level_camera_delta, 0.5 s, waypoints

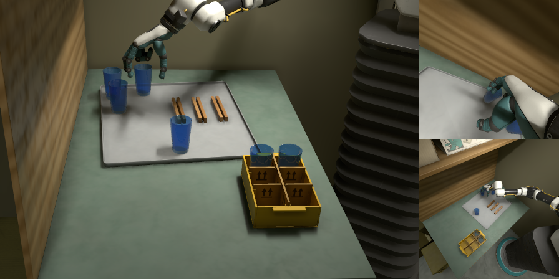R -146 618 1434, -3 98 -19, -100 -3 -2, 70, tips 15 4 125, 24 89 125, 7 89 125, -10 40 66, -22 39 59. Base. Camera 756, 2 50 87, 100 -4 0

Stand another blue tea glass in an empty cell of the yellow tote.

R388519616492544497501t500500500i500500500m500500500r500500500l500500500 B500500500
